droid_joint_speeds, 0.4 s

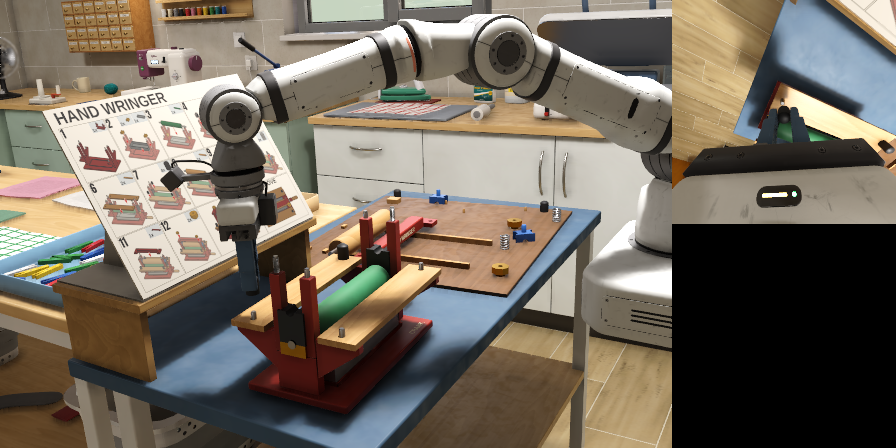R joints -53 58 45 0 78 19, 495 580 166, -1 -1 -100, 57 -82 1, 18. Torso joints 544. Base. Camera -148 1259 528, 56 -77 -30, -82 -57 -6

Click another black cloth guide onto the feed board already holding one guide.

[-0.01, 0.05, -0.01, 0.00, -0.04, 0.01, 1.00, 0.000, 0.000, 0.000, 0.000]
